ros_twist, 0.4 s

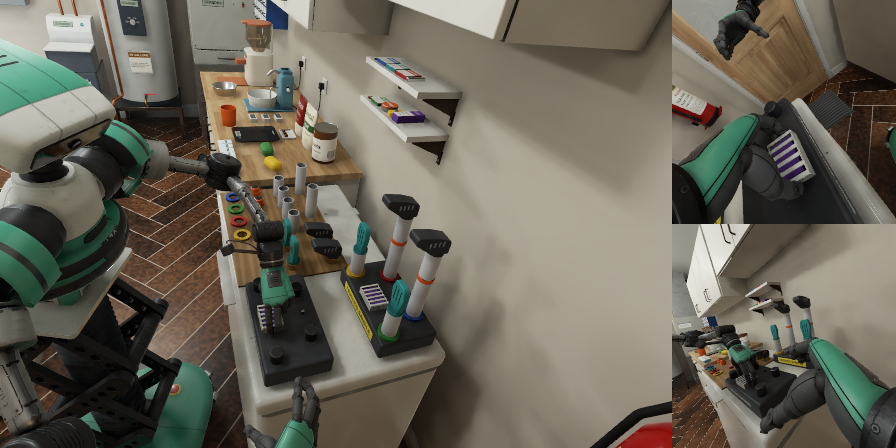R 516 -286 179, -35 82 -45, 71 55 45, 96, tips 15 -12 123, 21 106 124, 4 106 125, -13 107 122, -28 104 102. L 463 -4 77, 1 0 -100, -34 94 0, 70, tips 15 -3 124, 24 -87 125, 6 -87 125, -10 -43 56, -22 -42 51. Base. Camera 551 -626 857, 6 80 -60, 99 2 12

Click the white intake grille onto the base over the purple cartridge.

right_twist: {linear: {x: 0.000, y: 0.000, z: 0.000}, angular: {x: 0.00, y: 0.00, z: 0.00}}
right_gripper: {position: 0.096}
right_thumb: {thumb_x: 0.000, thumb_y: 0.000, thumb_z: 0.000}
right_index: {index_x: 0.000, index_y: 0.000, index_z: 0.000}
right_middle: {middle_x: 0.000, middle_y: 0.000, middle_z: 0.000}
right_ring: {ring_x: 0.000, ring_y: 0.000, ring_z: 0.000}
right_little: {little_x: 0.000, little_y: 0.000, little_z: 0.000}
left_twist: {linear: {x: -0.001, y: 0.000, z: -0.004}, angular: {x: 0.00, y: 0.00, z: 0.00}}
left_gripper: {position: 0.069}
left_thumb: {thumb_x: -0.001, thumb_y: 0.073, thumb_z: 0.005}
left_index: {index_x: 0.000, index_y: -0.034, index_z: 0.000}
left_middle: {middle_x: 0.001, middle_y: -0.037, middle_z: 0.006}
left_ring: {ring_x: 0.000, ring_y: 0.000, ring_z: 0.000}
left_little: {little_x: -0.004, little_y: -0.001, little_z: 0.000}
cmd_vel: {linear: {x: 0.000, y: 0.000}, angular: {z: 0.000}}
